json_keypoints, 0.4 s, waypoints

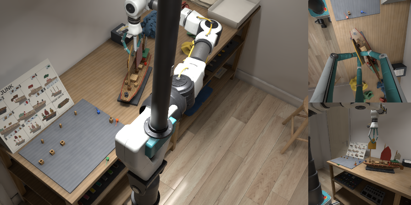R 481 -515 328, 3 2 -100, 78 -63 2, 0, tips 0 -6 198, 7 3 199, -4 1 199. Base. Camera -368 540 1524, 36 -54 -76, -80 -59 5
{"arm": {"points": [476.4, -517.3, 448.1, 472.8, -508.7, 328.1, 488.4, -521.3, 328.4], "thumb": [0.0, -6.3, 198.2], "index": [6.9, 3.4, 199.2], "middle": [-4.3, 1.4, 198.8]}, "base": [0.0, 0.0, 0.000]}

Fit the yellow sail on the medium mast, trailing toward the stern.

{"arm": {"points": [476.4, -518.5, 379.0, 472.7, -509.9, 259.0, 488.5, -522.6, 259.3], "thumb": [0.0, 1.5, 195.7], "index": [-7.7, -4.4, 193.4], "middle": [8.7, -3.8, 193.7]}}
